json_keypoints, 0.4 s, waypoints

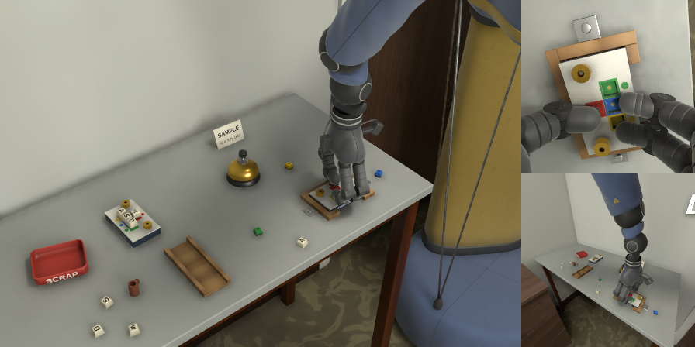R 288 -572 25, -2 -1 -100, 96 28 -2, 15, tips 0 -18 154, 15 19 160, -15 18 160. Camera 1293 -825 919, -77 7 -64, 9 100 0
{"arm": {"points": [290.4, -571.4, 144.6, 271.2, -577.1, 25.0, 304.5, -567.3, 24.3], "thumb": [0.0, -18.5, 153.8], "index": [15.2, 19.2, 160.0], "middle": [-15.2, 18.2, 159.6]}}

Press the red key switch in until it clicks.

{"arm": {"points": [293.4, -571.1, 140.2, 272.7, -577.1, 20.3, 313.4, -565.1, 20.1], "thumb": [0.0, -26.5, 168.7], "index": [15.2, 19.3, 159.9], "middle": [-15.2, 17.8, 159.3]}}
